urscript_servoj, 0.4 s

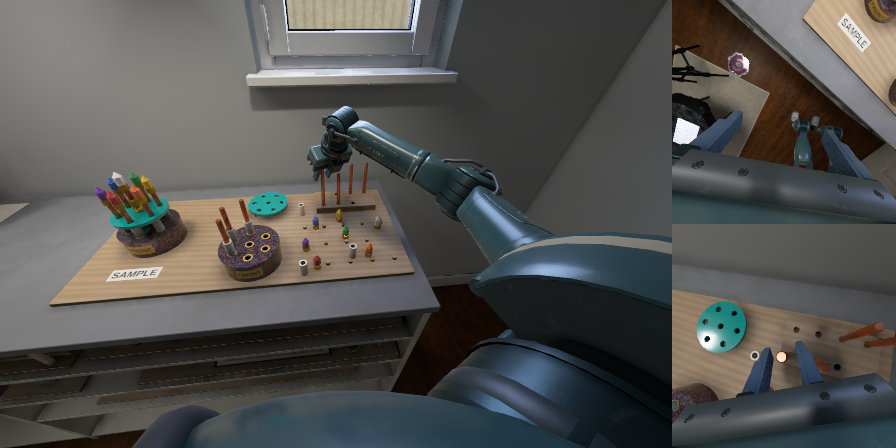R joints 71 43 -57 70 -122 73 22, 668 -343 144, 53 0 -85, -1 -100 0, 32. L joints -34 130 38 86 123 -90 21, 466 368 296, 0 0 -100, 0 -100 0, 110. Torso joints 403. Base. Head -32 40. Camera 102 -44 490, 65 -40 -65, -52 -85 0
servoj([1.2317, 0.7550, -0.9880, 1.2303, -2.1210, 1.2813, 0.3763]) # right
rq_move(181) # right
servoj([-0.5850, 2.2769, 0.6685, 1.5035, 2.1437, -1.5667, 0.3587]) # left
rq_move(0) # left
set_torso([0.403])
set_base([0.000, 0.000, 0.0000])
set_head([-0.5517, 0.7038])

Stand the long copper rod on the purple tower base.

servoj([1.2325, 0.7544, -0.9878, 1.2282, -2.1209, 1.2815, 0.3750]) # right
rq_move(255) # right
set_base([0.000, 0.000, 0.0001])
